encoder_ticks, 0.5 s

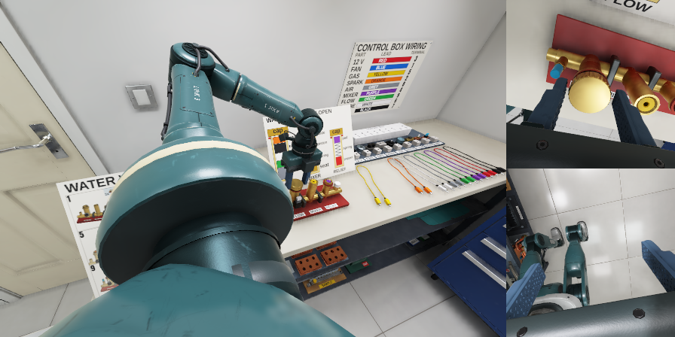R joints -6 124 35 121 -47 93 -136, 308 -280 368, 0 0 -100, 0 -100 0, 110. L joints -2 109 -17 115 -79 65 -68, 336 447 129, 0 -1 -100, 100 3 0, 52. Torso joints 412. Base. Head 71 38. Camera 57 81 532, 26 74 -62, 95 -33 0
1984,3462,2444,3423,1513,3102,506,110,2022,3285,1855,3355,1145,2789,1273,52,412,0,0,2048,2855,2483

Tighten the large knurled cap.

1983,3462,2444,3423,1512,3101,506,110,1976,3337,1860,3354,1187,2733,1953,52,412,0,0,2048,2855,2483
